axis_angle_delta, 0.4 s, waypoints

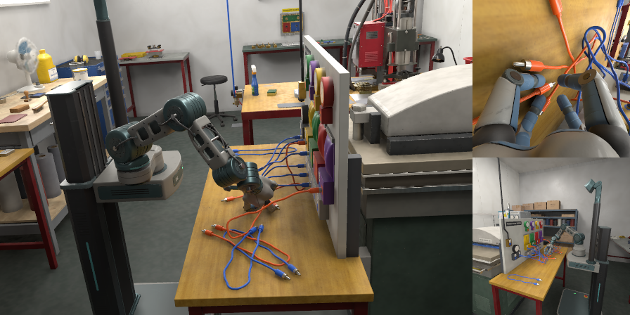R 489 -93 830, 15 73 -67, 78 33 53, 37, tips 0 -28 157, 28 0 158, 0 28 158, -27 0 157. Base. Camera 522 -1462 1522, -8 93 -36, 100 6 -7

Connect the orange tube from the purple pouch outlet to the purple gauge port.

position: 0.0 0.0 -0.6; rotation: 0.03 0.44 -0.90 0.1; gripper: 2.3; thumb: 0.0 0.7 0.1; index: -0.7 0.0 0.0; middle: 0.0 -0.9 0.0; ring: 0.7 0.0 0.1
base: 0.1 0.0 0.0
